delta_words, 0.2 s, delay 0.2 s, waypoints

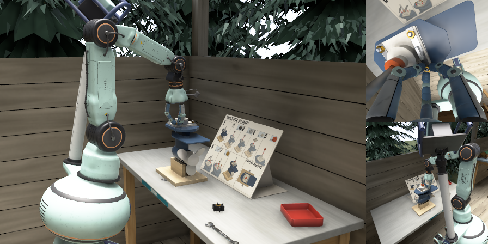R -24 318 1609, 4 99 11, -45 11 -88, 10, tips 0 -12 146, 11 7 146, -13 5 147. Base. Camera 1313, 0 20 98, 100 0 0

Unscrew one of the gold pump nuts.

R right 0 tipnear 1 ccw 26 tipright 3 close 10t500510495i488493493m514494492 B500500500
